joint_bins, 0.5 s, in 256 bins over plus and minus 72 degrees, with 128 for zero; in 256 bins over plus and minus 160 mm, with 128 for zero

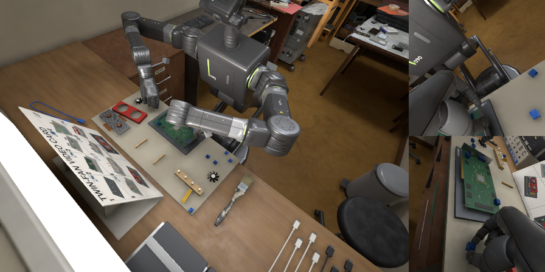R joints 105 71 -88 135 91 -55 2, 388 -164 823, 1 0 -100, 46 89 1, 3, tips 15 34 124, 16 59 125, 7 44 75, -10 40 66, -21 39 59. L joints 118 33 -97 98 137 -103 -109, 397 128 880, 0 0 -100, 100 4 0, 9, tips 15 -30 124, 16 -64 125, 7 -44 74, -10 -40 65, -22 -40 58. Torso joints 139. Base. Camera 786 416 1531, -48 -33 -81, -66 75 9

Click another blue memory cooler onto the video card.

142 112 129 130 111 115 182 0 129 136 125 129 120 125 128 128 125 128 128 125 129 129 124 124 140 124 124 118 119 110 26 128 128 128 127 128 128 128 128 128 128 128 128 128 128 129 128 128 128 128
